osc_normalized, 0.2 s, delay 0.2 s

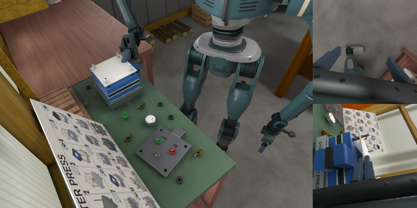R 309 -342 1005, 95 30 -4, 5 -4 100, 2. L 97 327 495, -1 -1 -100, 99 -17 0, 110. Camera 853 134 1533, -55 -35 -75, -46 88 -7

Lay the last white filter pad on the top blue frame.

[0.000, -0.003, 0.008, -0.021, -0.034, 0.003, 1.00, 0.000, 0.000, 0.000, 0.000, 0.000, 0.000, -1.00]
